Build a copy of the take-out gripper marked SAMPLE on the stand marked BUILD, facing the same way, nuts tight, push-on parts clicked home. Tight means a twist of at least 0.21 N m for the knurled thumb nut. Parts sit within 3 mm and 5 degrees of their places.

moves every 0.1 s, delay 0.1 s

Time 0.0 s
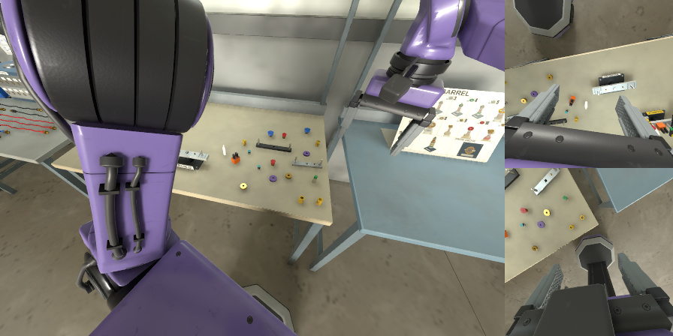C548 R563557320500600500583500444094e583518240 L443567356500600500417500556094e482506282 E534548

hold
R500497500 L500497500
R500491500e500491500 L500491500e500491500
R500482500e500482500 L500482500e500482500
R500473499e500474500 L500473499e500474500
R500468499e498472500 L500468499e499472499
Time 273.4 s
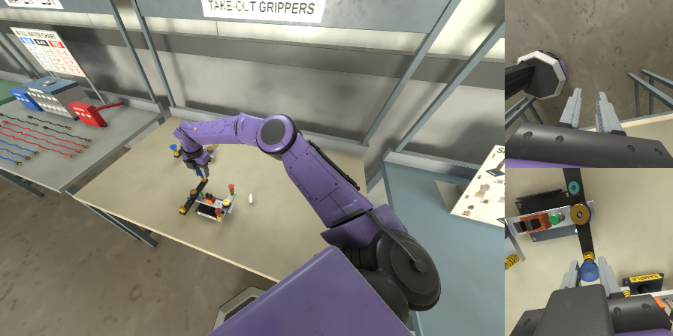C548 R447640365500600500406500533032e517560328 L372612240500600500428500570026e387582162 E470548

R501505500
R501501500
R501497500
R501496500
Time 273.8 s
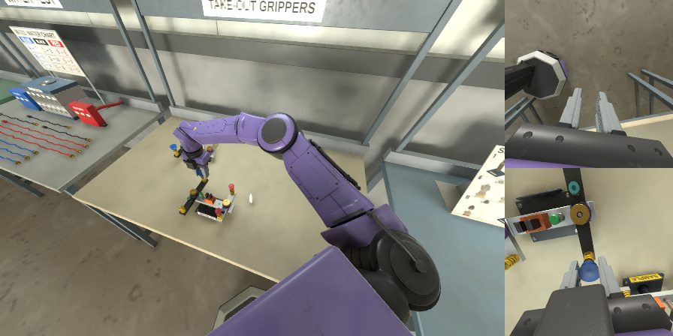C548 R448639364500600500406500533032e519559327 L372612240500600500428500570026e387582161 E470548

hold
hold
R501496500500501500513
hold
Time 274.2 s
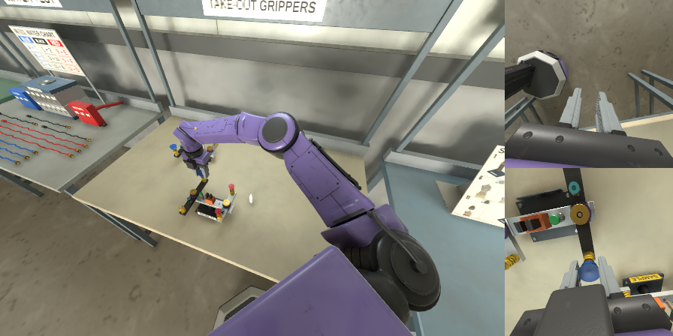C548 R448639363500600500406500533034e519558327 L372612240500600500428500570026e388582161 E470548

hold
hold
R500500500
R500494500
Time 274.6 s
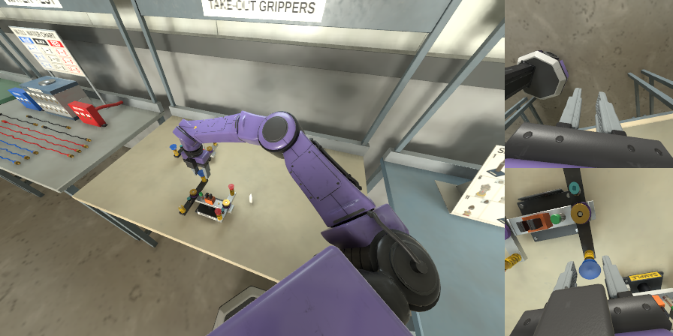C548 R448638364500600500406500534045e519558327 L372612240500600500428500570026e387582161 E470548

R500485500
R503469500
R509458500500500500509
R526463502
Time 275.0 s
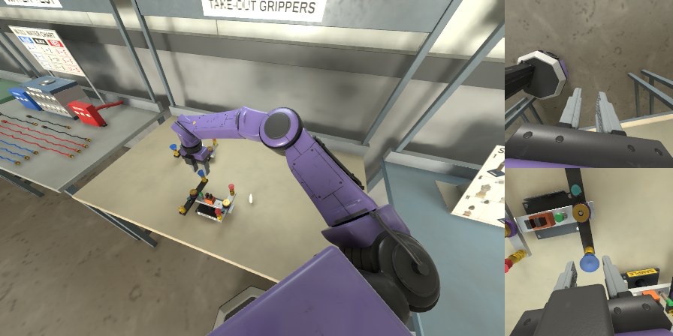C548 R449630364500600500406500534050e521553327 L372612240500600500428500570026e387582161 E470548

R545477503e542470507
R560494505
R566504505
R567509505
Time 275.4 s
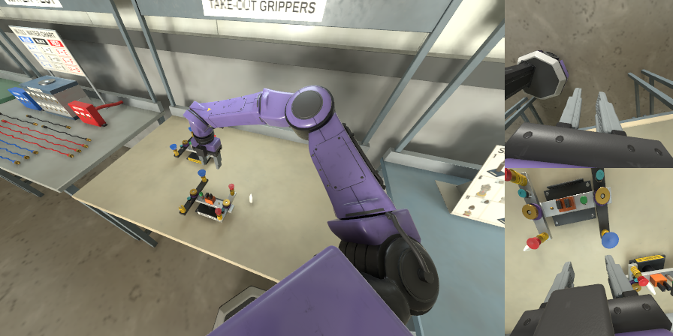C548 R466624365500600500406500534054e538544330 L372612240500600500428500570026e387582161 E470548

R567510505
R567511505
R567511505
R567511505
